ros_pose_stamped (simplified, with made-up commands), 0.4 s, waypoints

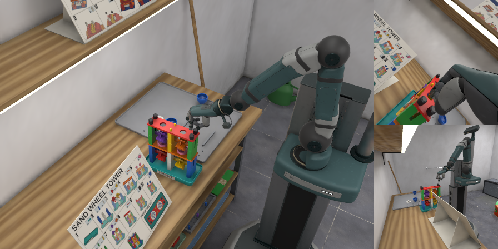R 169 -436 298, 6 -27 -96, 20 -94 28, 0, tips 23 47 82, 16 52 126, 6 43 76. Base. Camera 1207 85 1332, -66 -35 -66, -49 87 3
pose: {position: {x: 0.1694, y: -0.4364, z: 0.2979}, orientation: {x: 0.985, y: 0.102, z: 0.017, w: 0.140}}
gripper: {position: 0.0000}
thumb: {thumb_x: 0.0235, thumb_y: 0.0466, thumb_z: 0.0819}
index: {index_x: 0.0164, index_y: 0.0523, index_z: 0.1259}
middle: {middle_x: 0.0058, middle_y: 0.0434, middle_z: 0.0756}
base: {forward: 0.0000, left: 0.0000, turn_left: 0.000}

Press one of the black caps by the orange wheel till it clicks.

pose: {position: {x: 0.1698, y: -0.4381, z: 0.2750}, orientation: {x: 0.985, y: 0.103, z: 0.018, w: 0.140}}
thumb: {thumb_x: 0.0213, thumb_y: 0.0442, thumb_z: 0.0803}
index: {index_x: 0.0174, index_y: 0.0483, index_z: 0.1248}
middle: {middle_x: 0.0059, middle_y: 0.0435, middle_z: 0.0741}
base: {forward: 0.0001, left: 0.0000, turn_left: 0.001}
